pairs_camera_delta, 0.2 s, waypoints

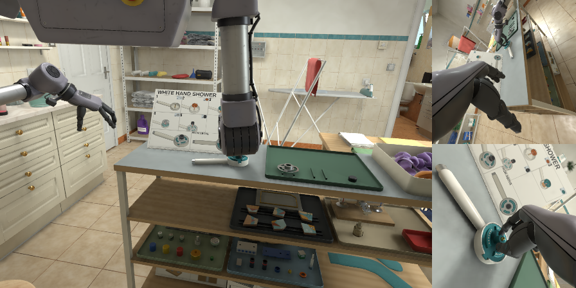R 95 40 1142, 21 83 52, -37 -43 83, 6, tips 15 32 125, 22 61 126, 5 44 64, -12 42 58, -28 39 53. L -439 -66 990, -2 79 62, -96 15 -23, 96, tips 15 12 123, 26 -105 124, 5 -106 125, -16 -106 122, -40 -102 103. Base. Camera 459, 3 -94 -33

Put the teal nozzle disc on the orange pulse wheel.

R: position x=-1 y=+4 z=+2 rotation rx=-0.1 ry=+1.4 rz=+0.5 grip=-6 thumb thumb_x=+1 thumb_y=+7 thumb_z=-2 index index_x=-1 index_y=-7 index_z=-2 middle middle_x=+0 middle_y=+0 middle_z=+0 ring ring_x=+0 ring_y=-1 ring_z=+1 little little_x=+0 little_y=-1 little_z=+1 | L: position x=+0 y=+0 z=+0 thumb thumb_x=+0 thumb_y=+0 thumb_z=+0 index index_x=+0 index_y=+0 index_z=+0 middle middle_x=+0 middle_y=+0 middle_z=+0 little little_x=+0 little_y=+0 little_z=+0 | base forward=+0 left=+0 turn_left=+0.0
